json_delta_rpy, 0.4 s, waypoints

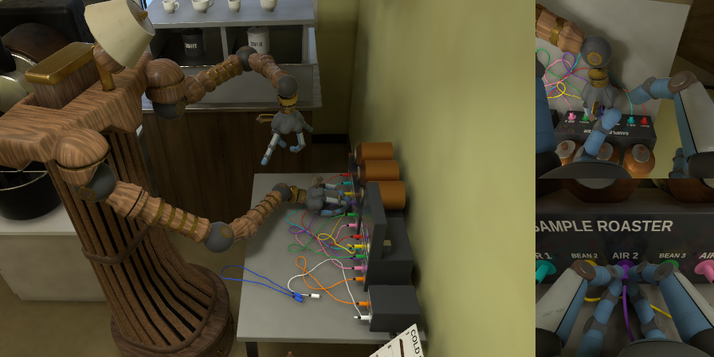R 783 348 43, 94 26 -23, 4 -72 -69, 5, tips 0 -15 177, 15 3 177, -1 10 178, -10 -1 177. L 528 356 278, 0 0 -100, -91 41 0, 23, tips 0 22 163, 144 0 159, 0 -21 163, -146 0 158. Base. Camera 950 -1030 1328, -27 72 -64, 95 31 -5

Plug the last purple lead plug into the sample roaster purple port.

{"right": {"position": {"x": 0.8, "y": -0.5, "z": -1.4}, "rotation": {"roll": -0.1, "pitch": 0.3, "yaw": -0.2}, "grip": 0.38, "thumb": {"thumb_x": 0.0, "thumb_y": -34.7, "thumb_z": 1.7}, "index": {"index_x": 35.9, "index_y": -3.6, "index_z": 1.6}, "middle": {"middle_x": 1.1, "middle_y": 41.1, "middle_z": 0.1}, "ring": {"ring_x": -41.0, "ring_y": 0.6, "ring_z": 0.9}}, "left": {"position": {"x": -0.1, "y": 0.0, "z": 0.0}, "thumb": {"thumb_x": 0.0, "thumb_y": 0.4, "thumb_z": 0.7}, "index": {"index_x": 3.0, "index_y": 0.0, "index_z": -2.8}, "middle": {"middle_x": 0.0, "middle_y": 0.1, "middle_z": 0.0}, "ring": {"ring_x": 0.4, "ring_y": 0.0, "ring_z": 0.3}}, "base": {"forward": -0.4, "left": -0.2, "turn_left": 0.0}}
